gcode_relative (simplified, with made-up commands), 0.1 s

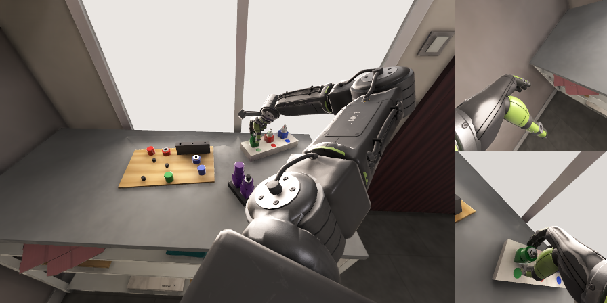R 253 -714 88, -2 0 -100, 61 -79 -1, 44, tips 15 17 124, 24 76 125, 6 76 126, -10 40 65, -21 39 59. L 579 111 231, 0 0 -100, -100 0 0, 96, tips 15 12 123, 21 -106 124, 4 -106 125, -13 -107 122, -28 -104 102. Base. Head -63 41. Camera 60 -77 575, 35 -67 -66, -89 -46 0

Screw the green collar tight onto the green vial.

T1 G91 G1 X0.6 Y-0.2 Z0.3 A0.0 B-0.1 C5.1 S43.9
